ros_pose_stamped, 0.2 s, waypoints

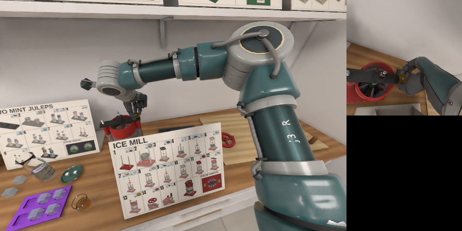R 571 36 266, 0 0 -100, 94 -35 0, 22, tips 16 28 124, 24 64 125, 6 64 125, -10 43 56, -22 41 51. Base. Head -14 37. Camera 138 -22 570, 77 -20 -61, -25 -97 0
pose: {position: {x: 0.5705, y: 0.0362, z: 0.2665}, orientation: {x: -0.821, y: -0.572, z: -0.003, w: 0.001}}
gripper: {position: 0.0218}
thumb: {thumb_x: 0.0156, thumb_y: 0.0275, thumb_z: 0.1242}
index: {index_x: 0.0243, index_y: 0.0642, index_z: 0.1251}
middle: {middle_x: 0.0059, middle_y: 0.0644, middle_z: 0.1250}
ring: {ring_x: -0.0100, ring_y: 0.0427, ring_z: 0.0555}
little: {little_x: -0.0220, little_y: 0.0415, little_z: 0.0506}
base: {forward: 0.0000, left: 0.0000, turn_left: 0.000}
head: {pan: -0.250, tilt: 0.650}

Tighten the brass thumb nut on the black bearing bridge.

pose: {position: {x: 0.5708, y: 0.0363, z: 0.2660}, orientation: {x: -0.928, y: -0.372, z: -0.002, w: 0.000}}
gripper: {position: 0.0064}
thumb: {thumb_x: 0.0166, thumb_y: 0.0435, thumb_z: 0.1202}
index: {index_x: 0.0230, index_y: 0.0569, index_z: 0.1230}
middle: {middle_x: 0.0057, middle_y: 0.0572, middle_z: 0.1222}
ring: {ring_x: -0.0102, ring_y: 0.0425, ring_z: 0.0557}
little: {little_x: -0.0213, little_y: 0.0416, little_z: 0.0514}
base: {forward: 0.0000, left: -0.0001, turn_left: 0.000}
